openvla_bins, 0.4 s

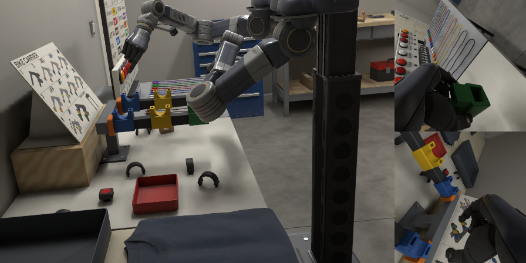R -233 -228 1470, -43 85 29, 4 34 -94, 33, tips 15 14 124, 15 79 125, 6 44 74, -10 40 66, -22 39 60. L 68 -142 1546, -27 91 31, 3 33 -94, 23, tips 13 -20 124, 16 -71 125, 7 -45 63, -10 -42 56, -22 -41 51. Base. Camera 560, -8 -94 -34

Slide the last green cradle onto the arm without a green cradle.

128 128 128 128 128 128 86 128 128 128 128 128 128 128 128 128 128 128 128 128 128 128 118 129 128 128 128 128 21 128 128 128 128 128 128 128 128 128 128 128 128 128 128 128 128 128 128
